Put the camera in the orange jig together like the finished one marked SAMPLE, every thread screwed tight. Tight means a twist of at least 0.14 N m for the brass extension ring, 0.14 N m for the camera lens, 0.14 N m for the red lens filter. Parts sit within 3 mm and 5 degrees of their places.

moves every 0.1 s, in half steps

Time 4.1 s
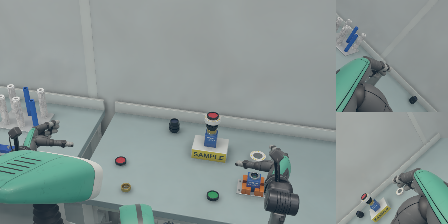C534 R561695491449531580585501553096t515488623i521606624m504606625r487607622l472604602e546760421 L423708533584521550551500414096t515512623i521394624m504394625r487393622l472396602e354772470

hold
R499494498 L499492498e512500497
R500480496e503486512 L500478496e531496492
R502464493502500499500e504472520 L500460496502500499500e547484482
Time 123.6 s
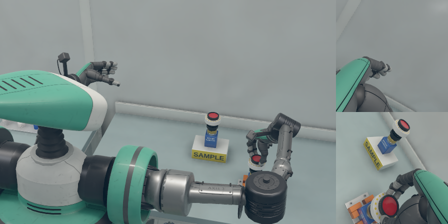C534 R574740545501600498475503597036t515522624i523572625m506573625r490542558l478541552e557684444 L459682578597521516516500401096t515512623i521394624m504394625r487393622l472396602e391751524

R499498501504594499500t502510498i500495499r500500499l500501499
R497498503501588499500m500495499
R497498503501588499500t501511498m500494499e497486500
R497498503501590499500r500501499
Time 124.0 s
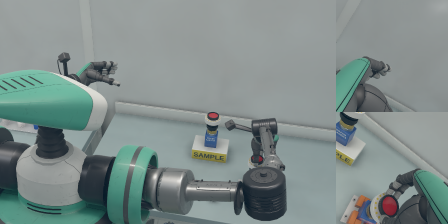C534 R574740545500600498537502593035t515522624i524572625m506573625r490542557l478542552e555677440 L460682578597521516516500401096t515512623i521394624m504394625r487393622l472396602e391751524

R497498503503596500500
R498500504503608500500t502510498l500500499
R498500504501618499500
R500500503501622499500t502509499m500495499
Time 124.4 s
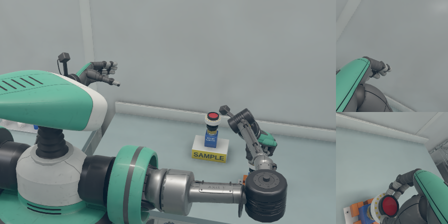C534 R573740545499600499584501555035t515522624i524571625m507573625r490543556l478542551e558688448 L460682578597521516516500401096t515512623i521394624m504394625r487393622l472396602e391751524

R499502501500612500500i499496500e498622608
R496502501497586500500
R496502501497550500500t502505499i499498500m500497499
R497502500497504500500t500501500i500499500m500499500
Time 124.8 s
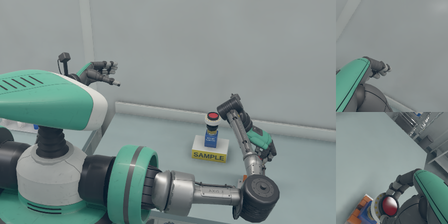C534 R574740546499600501600501490035t515522624i524572626m507573625r490543556l478542551e557705464 L460682578597521516516500401096t515512623i521394624m504394625r487393622l472396602e391751524

R499500499497458500500t500499500i500501499m500501500
R499498499497416500500t500498500m500502500
R499498499499392501500t500498500i500502500m500502500
R499496496499380501500t500497500i500503500m500502500
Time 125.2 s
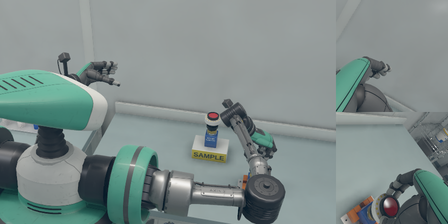C534 R574740546500600499594500534040t515520624i524573625m507575625r490543556l478542551e558693452 L460682578597521516516500401096t515512623i521394624m504394625r487393622l472396602e391751524

R499496496499384501500t500495500i500505500m500504500r500498502l501499502e478382420
R502496496500394503500i500504500r500499503l500499503
R503498497500406503500i500503500r500498507l501498506
R506496497501412501500l500499504
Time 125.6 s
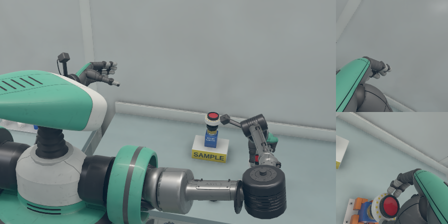C534 R573740545500600498546502589049t515515624i524578625m507579625r490542560l478540554e555676440 L459682578597521516516500401096t515512623i521394624m504394625r487393622l472396602e391751524

R504498499501414501500r500500504
R506496500503414503500r500500502l500500502
R503498500503408503500r500500502
R503498500501400501500
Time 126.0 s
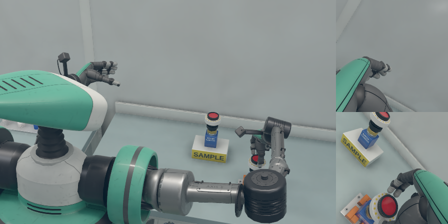C534 R574740545501600499488501599049t515515624i524579625m507579625r490541564l478539558e556681441 L460682578597521516516500401096t515512623i521394624m504394625r487393622l472396602e391751524

R501500501499392501500r500499501l501500502
R500500503499386501500r500499501
R500502503498382504500t500505500i500495500m500495500
R499502501497380503500e489570643
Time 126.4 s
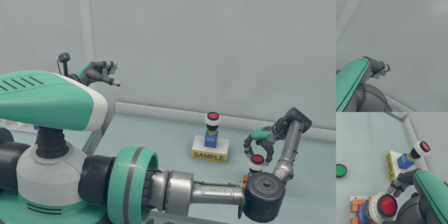C534 R575739545501600501429500570049t515515624i524579625m507579625r490540566l479539559e559697458 L460682578597521516516500401096t515512623i521394624m504394625r487393622l472396602e391751524

R496502501497394503500t500505500i500495500m500495500
R496498501497420500500t500501500i500500501m500499500
Rt501509499i499496500m500496499r500500499l500500499
R500498497496504498500t502519495i499490498m499491497r500500497l500500497
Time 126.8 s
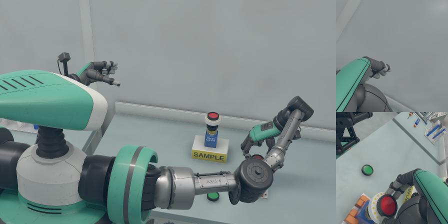C534 R575739546499600502401499513040t515519625i524574626m507574625r490540566l479539560e556702478 L460682579597521516516500401096t515512623i521394624m504394625r487393622l472396602e391751524

R502500496497550497500t502524493i499488497m499489496
R502500496499590499500t501519496i499490498m500491498r500500497l501500497
R502496496501612499500t501516496r500500497
R500496497501620499500t502514497i499492499m500493499l501501498
